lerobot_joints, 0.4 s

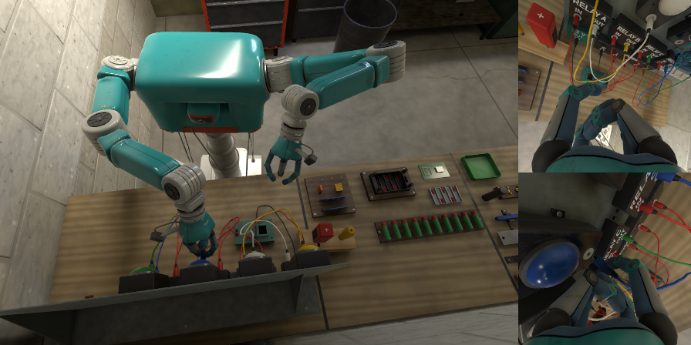R joints 110 14 -70 49 -104 80 74, 617 55 1164, 56 9 -83, -81 26 -52, 0, tips 0 22 80, 14 0 123, 0 -7 98, -7 0 121. L joints 126 90 -93 129 -81 66 50, 424 249 1194, 58 -17 -80, 76 -24 60, 0, tips 0 -22 80, 15 0 123, 0 8 98, -15 0 123. Torso joints 442. Base. Camera 712 187 1860, -42 1 -91, 0 100 1
{"right_j1.pos": 110.4, "right_j2.pos": 13.6, "right_j3.pos": -69.7, "right_j4.pos": 49.3, "right_j5.pos": -104.2, "right_j6.pos": 79.6, "right_j7.pos": 73.9, "right_grip.pos": 0, "right_thumb_x.pos": 0.0, "right_thumb_y.pos": 22.1, "right_thumb_z.pos": 80.0, "right_index_x.pos": 14.3, "right_index_y.pos": 0.0, "right_index_z.pos": 123.4, "right_middle_x.pos": 0.0, "right_middle_y.pos": -7.5, "right_middle_z.pos": 98.5, "right_ring_x.pos": -7.4, "right_ring_y.pos": 0.0, "right_ring_z.pos": 121.2, "left_j1.pos": 126.3, "left_j2.pos": 89.9, "left_j3.pos": -92.9, "left_j4.pos": 129.0, "left_j5.pos": -81.5, "left_j6.pos": 66.1, "left_j7.pos": 50.3, "left_grip.pos": 0, "left_thumb_x.pos": 0.0, "left_thumb_y.pos": -22.1, "left_thumb_z.pos": 79.9, "left_index_x.pos": 15.1, "left_index_y.pos": 0.0, "left_index_z.pos": 122.9, "left_middle_x.pos": 0.0, "left_middle_y.pos": 7.6, "left_middle_z.pos": 97.6, "left_ring_x.pos": -15.2, "left_ring_y.pos": 0.0, "left_ring_z.pos": 122.7, "t1.pos": 442.0, "forward.pos": 0.0, "left.pos": 0.0, "turn_left.pos": 0.0}

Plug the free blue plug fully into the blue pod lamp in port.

{"right_j1.pos": 110.6, "right_j2.pos": 12.3, "right_j3.pos": -69.2, "right_j4.pos": 45.1, "right_j5.pos": -103.5, "right_j6.pos": 78.7, "right_j7.pos": 69.6, "right_grip.pos": 0, "right_thumb_x.pos": 0.0, "right_thumb_y.pos": 23.6, "right_thumb_z.pos": 85.4, "right_index_x.pos": -2.7, "right_index_y.pos": 0.0, "right_index_z.pos": 113.8, "right_middle_x.pos": 0.0, "right_middle_y.pos": -17.2, "right_middle_z.pos": 87.0, "right_ring_x.pos": 9.7, "right_ring_y.pos": 0.0, "right_ring_z.pos": 109.7, "left_j1.pos": 126.3, "left_j2.pos": 89.9, "left_j3.pos": -92.9, "left_j4.pos": 129.0, "left_j5.pos": -81.5, "left_j6.pos": 66.1, "left_j7.pos": 50.3, "left_grip.pos": 0, "left_thumb_x.pos": 0.0, "left_thumb_y.pos": -23.4, "left_thumb_z.pos": 85.1, "left_index_x.pos": 15.0, "left_index_y.pos": 0.0, "left_index_z.pos": 123.0, "left_middle_x.pos": 0.0, "left_middle_y.pos": 16.7, "left_middle_z.pos": 86.7, "left_ring_x.pos": -15.0, "left_ring_y.pos": 0.0, "left_ring_z.pos": 122.7, "t1.pos": 442.0, "forward.pos": 0.1, "left.pos": 0.0, "turn_left.pos": 0.0}
